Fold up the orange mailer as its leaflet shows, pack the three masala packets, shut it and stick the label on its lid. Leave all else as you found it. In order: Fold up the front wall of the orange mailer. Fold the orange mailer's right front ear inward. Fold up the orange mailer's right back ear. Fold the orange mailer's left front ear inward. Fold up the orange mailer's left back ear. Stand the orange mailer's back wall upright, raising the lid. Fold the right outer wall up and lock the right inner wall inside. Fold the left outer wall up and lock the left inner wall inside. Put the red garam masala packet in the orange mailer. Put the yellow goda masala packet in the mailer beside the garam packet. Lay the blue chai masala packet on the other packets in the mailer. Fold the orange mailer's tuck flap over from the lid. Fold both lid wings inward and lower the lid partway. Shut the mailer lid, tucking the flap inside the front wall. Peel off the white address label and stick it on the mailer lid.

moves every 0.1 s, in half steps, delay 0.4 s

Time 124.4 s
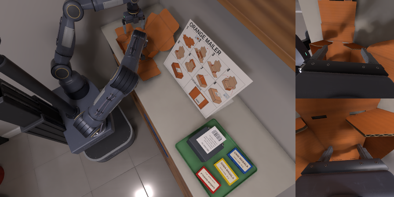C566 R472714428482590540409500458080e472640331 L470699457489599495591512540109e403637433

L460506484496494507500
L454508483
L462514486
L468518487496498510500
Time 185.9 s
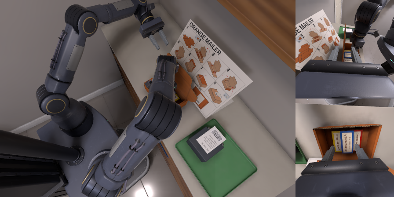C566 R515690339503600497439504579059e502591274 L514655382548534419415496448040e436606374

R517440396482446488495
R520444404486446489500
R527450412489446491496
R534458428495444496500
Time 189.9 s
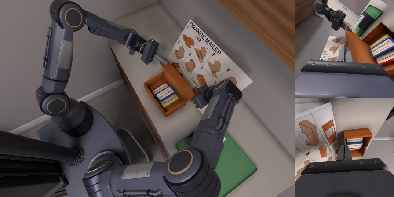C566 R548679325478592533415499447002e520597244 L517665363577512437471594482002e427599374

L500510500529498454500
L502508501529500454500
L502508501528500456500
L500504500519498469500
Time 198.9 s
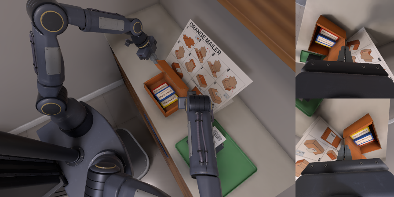C566 R540679322510589545401506510002e528612219 L505679377545589490535493593002e423581352

R482506503506534499500 L495502483499468494500
R482506503507534501500 L497502485498468493500
R483506505507534501500e498490532 L498504483498466493500
R483506505507534501500 L500504484498466493500
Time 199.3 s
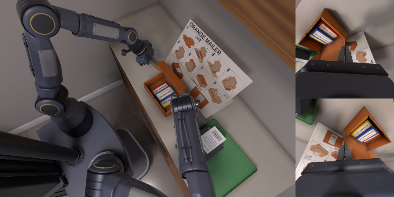C566 R536680323524586545406507535002e523604222 L503680374550587502509492599002e421577345

R485506506507534501500 L500504484498468493500
R484506508507534501500 L500504484498466493500
R485506506509534502500 L502504484496466492500
R487506507509534502500 L502504484496468492500
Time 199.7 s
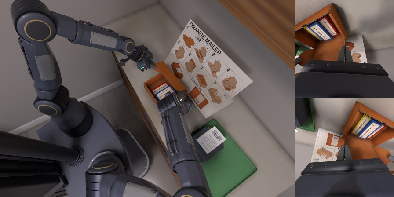C566 R533681323536583542418506557002e522600229 L503681371553584514484493598002e423575337

R487506507509534502500 L504504485496468492500
R487506507509534502500 L503502487495468493500
R487506507509532502500 L503504487496470492500
R486512502511520493500e508514532 L496510489504482485500
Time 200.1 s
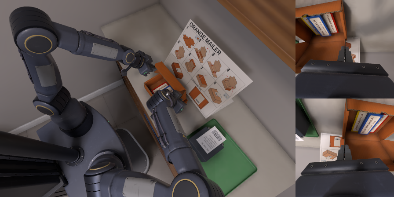C566 R531681325547580537435502576002e522599237 L503681368552581526459497591002e428575325

R485516493514508483500 L489516491511494480500
R483520492513500480500 L483518492513500477500
R483520492513500480500 L485518493513500477500
R485520493513500480500 L488518493513500480500
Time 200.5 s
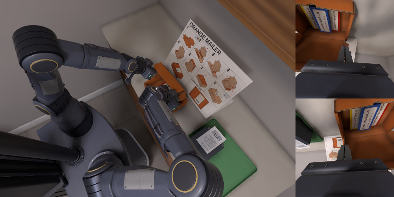C566 R528682327555577530455497589002e523601245 L504682366551578537440502580002e432577315

R486520492515500478500 L488518493515500478500
R486520492515502478500 L489518491513500477500
R488522493515502478500 L491518493513500477500
R489522494515500478500 L492520494513500477500
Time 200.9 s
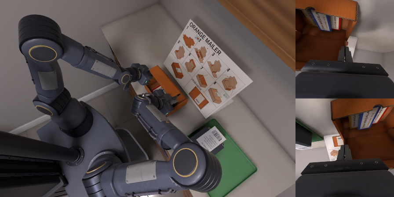C566 R526686325568563538455495589002e524605252 L501686364563563545439504579002e433578328

R489522494514500476500 L492520494516500477500
R491522495516500477500 L491520495516500477500e576570504
R491522495515500478500 L494520495515502478500
R494514498508500486500 L495512496508500486500
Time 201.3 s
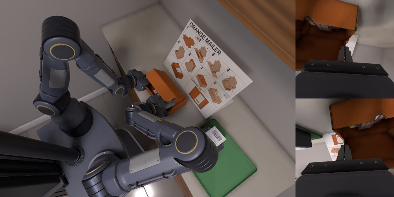C566 R523690324577546543455493589002e527614264 L499690363572547551440506580002e446587330

L498502499
hold
hold
hold
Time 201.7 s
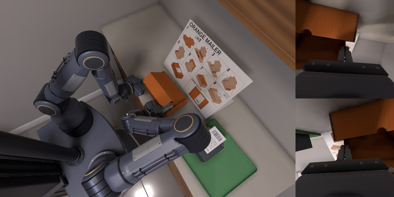C566 R522694323583528547453491588002e527626276 L497694362579529554442507581002e459600330

hold
L498498499502502501510
L497498500502504501509
L496498499502504501500
L496498499502502501514
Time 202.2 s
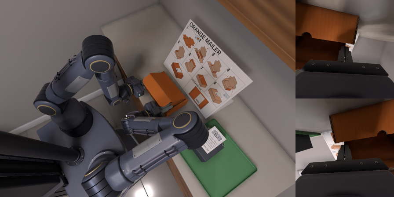C566 R522694323584528547453491588001e527625276 L497694362579528555441508581002e459600330

L496498499502502501500
L496498499502502501508
L496498499503502502500
L497498500504504501504
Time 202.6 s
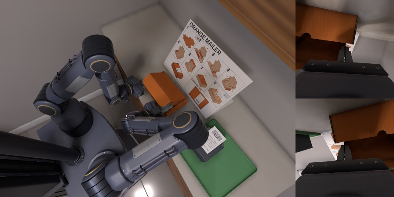C566 R522694323584528547453491588001e527625276 L497694362580528554443506582012e459600330

L497500500
L496500499502502501500
L496498499502502501500
L494496498502502501500
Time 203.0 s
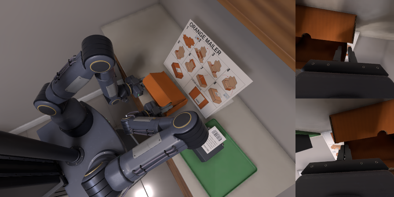C566 R522694323584528547453491588001e527626276 L497694362580528553445503583024e459600330

L485494493502502501500
L474490487502500501503
L456482485498500506500
L443474491494498513512
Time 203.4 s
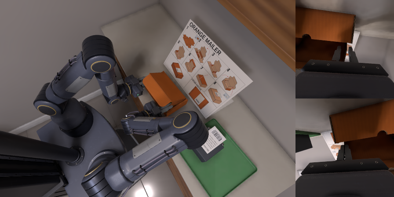C566 R522694323584528547453491588001e527626276 L496694362581528552446502584024e459600330

L448466515487498526500e402406491
L459466542481498536500e354386501
L474464548476502540519
L493462541475514539500
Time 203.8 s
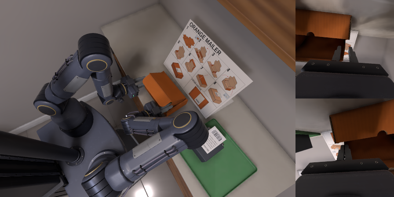C566 R522694323584527548453491588001e527626276 L488690359579533551446500584031e454594329

L506460531477522533526
L512468517481522523500
L516478505486518514500
L517484501487516510500
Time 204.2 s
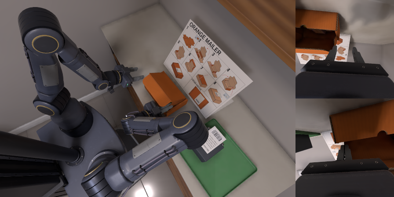C566 R522694323584527548453491588001e527626276 L483683368569560541449499586055e420573334

L520484501488518508500
L520484503488518508517
L524484501484518513500
L531486496479518517500e495526557
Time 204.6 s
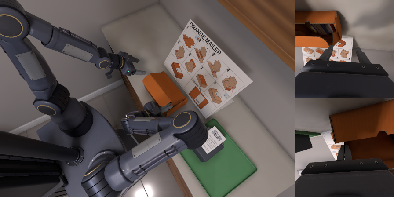C566 R522694323584527547453491588001e527626276 L487678371565573523462504593076e404572342

L536488493474518517507
L542498485467512522500
L547512479461502530500
L552528470456494536500
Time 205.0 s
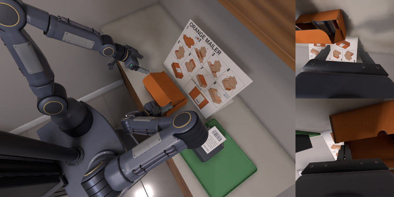C566 R522694323584528547453491588001e527626276 L492674372559580507474511596093e399577354

L548538469457486538500
L542538470463482537500
L538534471467482535500
L525524479477486523500
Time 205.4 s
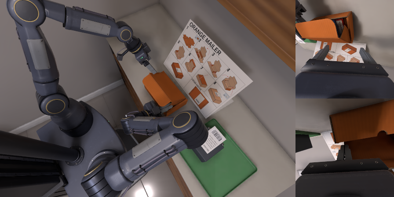C566 R522694323584528547453491588001e527626276 L502677368541589481472532590100e412584364

hold
hold
L498498499500500500500
hold
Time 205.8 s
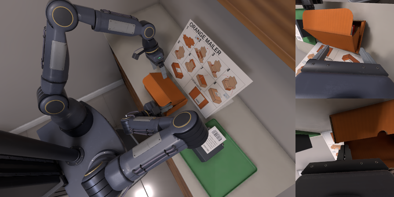C566 R522694323584528548453491588001e527626276 L510684363523590463453543577100e429594367

hold
L504518495
L507536491
L507538491
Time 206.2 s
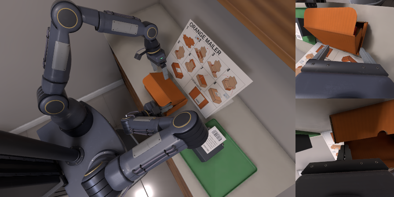C566 R522694323584528548453491588001e527626276 L510684362523590463452544576100e430594367

L505530491
L502524494
R498500499500500500510 L501522493
R498500499498498499508
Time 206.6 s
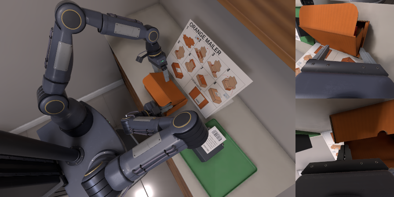C566 R522694323584528548453491588001e527626276 L512690361523590463452544576100e433597368

R500500497497496498516 L498508496
R500498497496496499500 L498508496498500499500
R498498499496496499522
R498498499497496498500 L498506496
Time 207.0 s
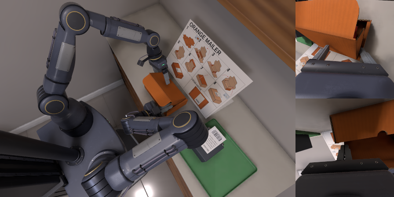C566 R522695323584527548452492588001e527625276 L512694360523590463452543576100e434598368

R498498499497494498500
R500498497497496498500
R498496496
R486494489e491490511
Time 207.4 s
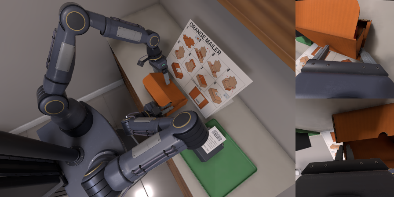C566 R522695323582528550450495586024e527624275 L513694360523590463452543576100e434598368

R471488482e481482523
R454484471e473484537
R441478468499500502508e456478549
R433472485497504510500e444454545
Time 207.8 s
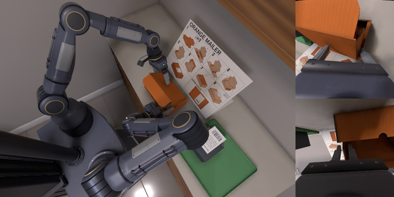C566 R521694322582527551448497585023e526623276 L513694360523590463451543576100e434598368

R430464511495510519516e450440521
R435458543488510528500e469434481 L498508496502502501500
R443454565481504536500e489434450 L499510494506502502500
R456454575477494535500e500444442 L499512494509500505500
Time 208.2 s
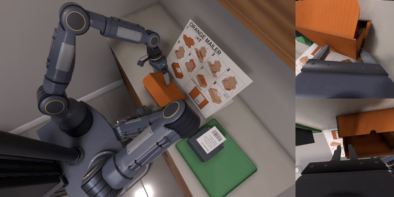C566 R509690317581531550449496586023e517617285 L513694360523590463452543576100e434598368

R469462575475486529500e506466451 L501512493509500505500
R489490555484486518500 L499512494508502506500
R503514535493492509500 L499512494506502505500
R506518515496496505500
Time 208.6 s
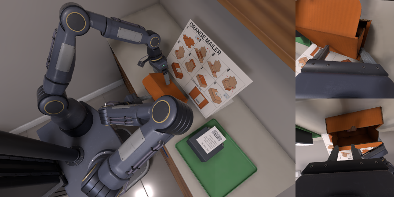C566 R497681329573554542452496588039e513604278 L513694360521592467451539578100e436597366

R502506504
hold
hold
R503518500
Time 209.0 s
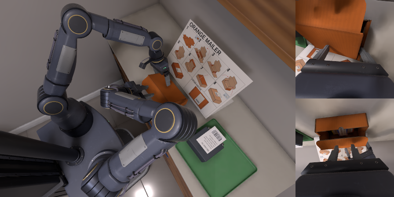C566 R496681337564565541447499585039e514604276 L513695360518594471449534579100e438597364

R507536501
R503542500
R500536497
R500534500501500498500
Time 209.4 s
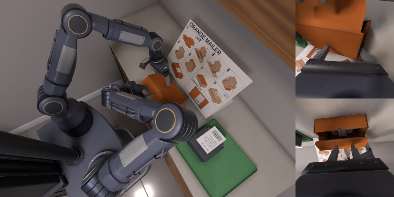C566 R497682338564564542446499584039e515605276 L513695360518594472449534579100e438597364

R506530502
R509522505
R512516507
R514510508
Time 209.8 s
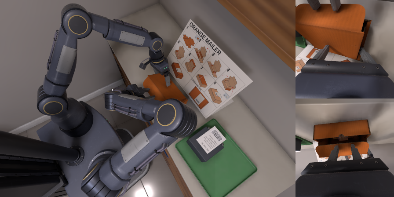C566 R497691338565564542446499584040e516610281 L513695360518594472449533580100e438597363

R514506508
R512504507
R511502506
R506502502 L499510494503500502500
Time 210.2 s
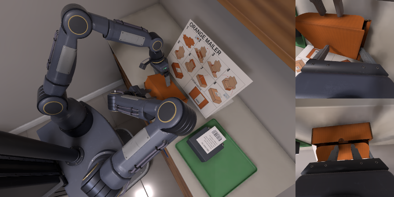C566 R500695339565564542446499584039e516613282 L513695360518594472449533580100e438597363

R501504498 L499512494508500506500
R498504499 L499514494508502506500
R497504498 L499514494506502505500
R497502498 L499514494508500503500
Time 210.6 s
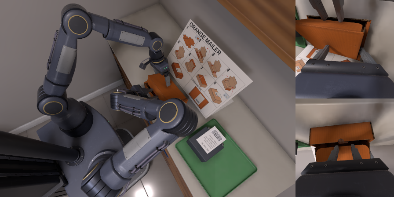C566 R501696340565564542446499584039e517613281 L513695360517595473449532580100e438597363

R498502496 L499514494508500503500
R498502496 L499512494506502505500
R497500498 L499512494506500505500
R497498498 L499512494506500505500
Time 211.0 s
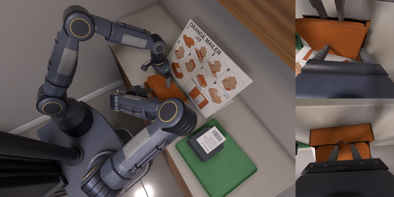C566 R500697340565564542446499584039e517614282 L513696360513597479448525582100e441596359

R495498496 L498512496506500505500
hold
hold
R498500499
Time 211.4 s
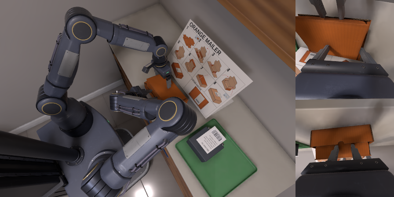C566 R500697340565564542446499584039e517614283 L513697359510598484447519583100e443596356

hold
hold
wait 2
R499498502
hold
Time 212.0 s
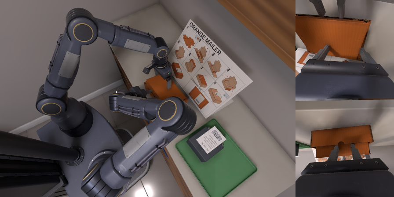C566 R500697339565564542446499584039e517614283 L513698359509599486447517583100e444596356

hold
R498500499
hold
R497492488e505500494 L498510496503500502500
R491480470 L499512494508500503500
R500468452496506502500 L499514494511500506500
R523464442489518507500 L499516494512500507500
R556466445483530512495 L499516494509500507500
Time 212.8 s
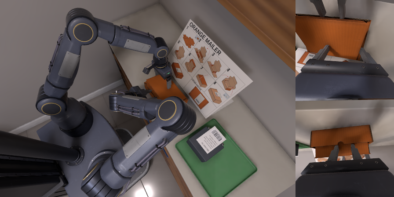C566 R499697339565564542446499584039e517614283 L513698359509599486447517583100e444596355

R586474456478540515500e521476425 L499514494508500506500
R602478461476546517492e524490432 L498514496506500505500
R605480461477548520500e522496443 L498514496506500505500
R601480460480548522500e519502454
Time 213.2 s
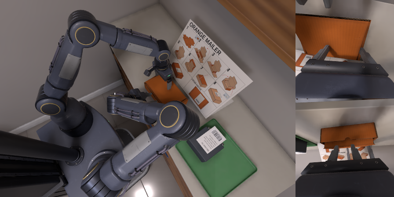C566 R502690329566568533454502589039e519607272 L513699359504600494447507584100e448596351

R594484459484548523500e517508462 L498512496502498501500
R589486456489550524497e516512467
R582490455491550524500e517516472 L498510496500500500500
R579492455496550525500e520522475 L498500496
